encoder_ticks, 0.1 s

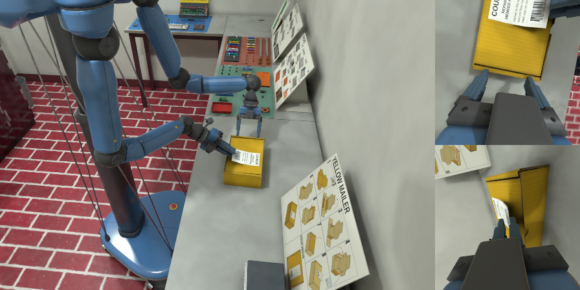R joints -52 -15 100 -52 -57 161, 426 -16 901, 83 -2 -55, -55 1 -83, 12. L joints 2 9 85 25 -96 -91, 491 134 881, -2 -43 -90, -100 2 1, 80. Torso joints 781. Base. Camera 479 -954 1773, -9 74 -66, 99 11 0
1459,1882,3188,1451,1400,3884,12,2070,2156,3017,2337,955,1018,80,781,0,0,2048

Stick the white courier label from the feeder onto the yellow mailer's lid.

1493,1905,3247,1612,1302,3743,24,2067,2153,3010,2330,971,1015,80,781,0,0,2048
